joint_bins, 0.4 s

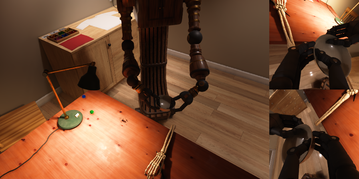R joints 10 2 73 -127 52 -131, 627 -117 91, 56 60 -57, 46 -80 -39, 0, tips 0 -8 144, 23 3 145, 0 7 146, -23 2 144. L joints 37 -6 27 63 -60 10, 654 -28 87, 22 -84 -50, -82 -44 36, 0, tips 0 7 144, 23 -5 146, 0 -7 146, -23 -3 145. Torso joints 884. Camera 1413 -305 955, -75 5 -66, 12 99 -6

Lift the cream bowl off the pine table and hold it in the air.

128 128 127 128 128 127 0 128 124 131 128 129 128 128 131 130 128 130 129 127 128 130 128 128 129 0 128 128 128 128 128 128 128 128 128 128 128 128 128
